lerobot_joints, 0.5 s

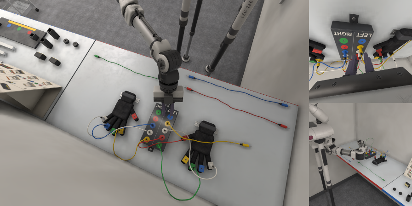R joints 62 90 -95 125 63 -57 42, 752 64 950, 53 28 -80, -48 88 -1, 20. Torso joints 675. Base. Camera 873 119 1534, -21 -21 -95, -50 86 -7
{"j1.pos": 62.1, "j2.pos": 90.3, "j3.pos": -94.6, "j4.pos": 124.9, "j5.pos": 63.5, "j6.pos": -57.1, "j7.pos": 42.4, "grip.pos": 18, "t1.pos": 675.3, "forward.pos": 0.0, "left.pos": 0.0, "turn_left.pos": 0.0}

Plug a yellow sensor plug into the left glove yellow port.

{"j1.pos": 46.3, "j2.pos": 97.4, "j3.pos": -91.0, "j4.pos": 120.1, "j5.pos": 74.3, "j6.pos": -75.8, "j7.pos": 66.0, "grip.pos": 18, "t1.pos": 675.0, "forward.pos": 0.0, "left.pos": 0.0, "turn_left.pos": 0.0}
